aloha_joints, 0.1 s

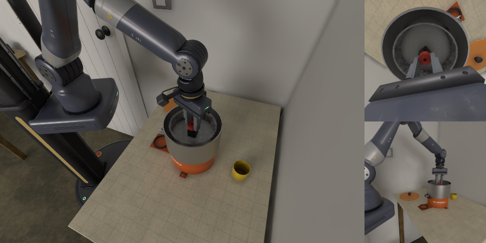R joints 25 41 78 0 60 -65, 513 -210 178, 1 -1 -100, -64 76 -1, 29. Torso joints 524. Camera 493 -596 621, -2 67 -74, 100 -4 -6
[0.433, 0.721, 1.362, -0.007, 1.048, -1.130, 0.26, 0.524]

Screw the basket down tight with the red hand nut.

[0.437, 0.722, 1.370, -0.002, 1.039, -0.664, 0.00, 0.524]
